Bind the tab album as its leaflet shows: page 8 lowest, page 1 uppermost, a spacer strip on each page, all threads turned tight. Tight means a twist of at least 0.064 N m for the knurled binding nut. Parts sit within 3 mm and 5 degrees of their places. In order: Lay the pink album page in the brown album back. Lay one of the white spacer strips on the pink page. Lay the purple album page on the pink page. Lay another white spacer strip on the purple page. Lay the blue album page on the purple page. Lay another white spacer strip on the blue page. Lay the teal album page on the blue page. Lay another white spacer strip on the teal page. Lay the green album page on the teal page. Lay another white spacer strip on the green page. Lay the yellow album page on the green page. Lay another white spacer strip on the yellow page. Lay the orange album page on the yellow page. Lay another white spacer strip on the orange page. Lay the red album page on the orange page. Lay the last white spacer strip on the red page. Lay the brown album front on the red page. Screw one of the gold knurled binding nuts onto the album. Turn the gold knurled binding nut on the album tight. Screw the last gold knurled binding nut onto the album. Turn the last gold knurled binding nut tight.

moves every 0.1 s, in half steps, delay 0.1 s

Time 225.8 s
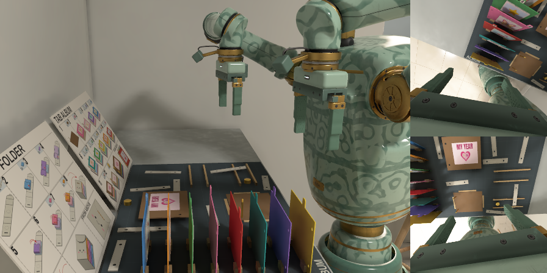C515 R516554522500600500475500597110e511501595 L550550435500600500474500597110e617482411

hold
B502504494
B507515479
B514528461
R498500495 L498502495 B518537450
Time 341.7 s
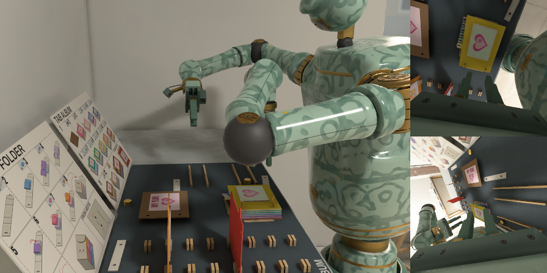C515 R491573567506564423495577564022e551522640 L537588505501600499600499506030e517550438

L529540622502508500500e501542628
L529540624502508500500e513542623
L527540622504510500500e528544618
L528542620504510500500e538546611
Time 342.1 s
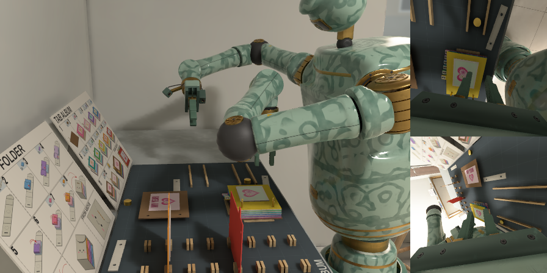C515 R491573567506564424495577564022e551522640 L543596531501600499600499498030e519558465

L526546614502508500500e549548604
L520556592502506500500e553556578
R500498500 L514566563502504500500e551562548
L506558530e537552521
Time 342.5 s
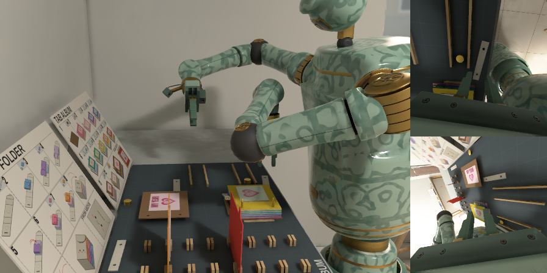C515 R491573567506564423495577564022e551522640 L547606549501600499600499492030e530568482

L501540510
L500520502
L500508500
hold
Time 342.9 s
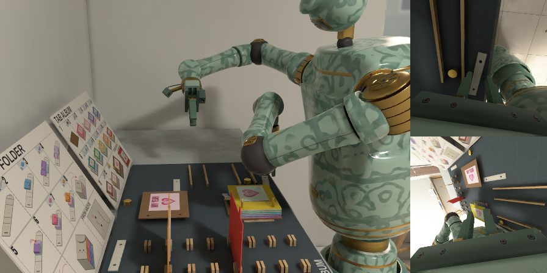C515 R491573567506564423495577564022e551522640 L548613552501600500600499492030e533573483

hold
L500500498
hold
L500500498
R502498498 L498500498
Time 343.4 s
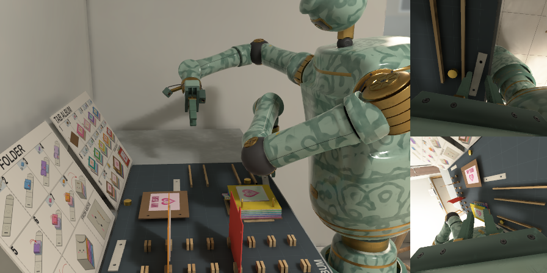C515 R491573567506564423495577564022e551522640 L548614552501600500600499492030e533573483

hold
hold
hold
L500518498
L496534498500502502500
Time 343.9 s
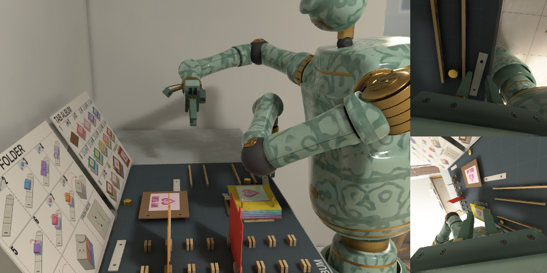C515 R491573566506564423495577564022e551522640 L547614552501600500600499492030e533574482

L496526498
hold
hold
L502500500500500500470
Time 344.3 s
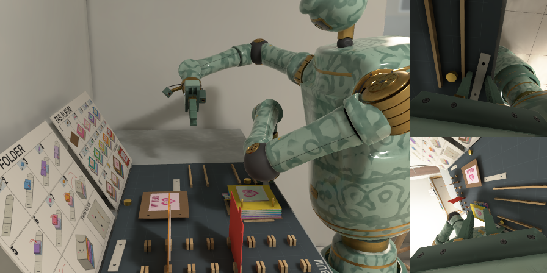C515 R491573566506564423495577564022e551522640 L547618552500600500600500491030e534576481

hold
hold
hold
hold
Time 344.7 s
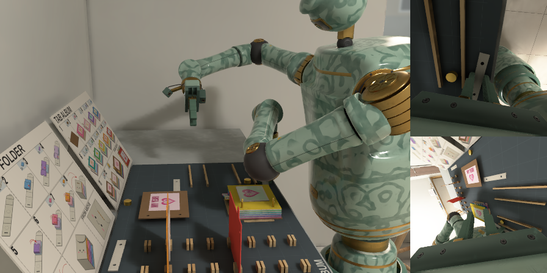C515 R491573566506564423495577564022e551522640 L547618552500600500600500491019e534576482

hold
hold
L498468496500498500500
L495434488500492500500e468456496
